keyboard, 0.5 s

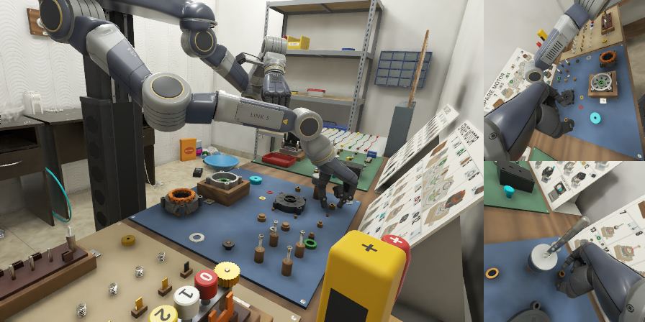R 257 315 647, -1 100 0, 99 1 13, 15, tips 15 26 124, 15 67 126, 7 44 75, -10 40 66, -22 39 59. L 84 139 802, -1 100 0, -4 0 100, 18, tips 15 -24 124, 15 -70 126, 7 -43 74, -10 -40 66, -22 -39 59. Base. Camera 332, 2 32 95, 100 -6 0

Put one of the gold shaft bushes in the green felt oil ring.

R> x11 thumb 0 8 0 index 1 -9 0 L> x1
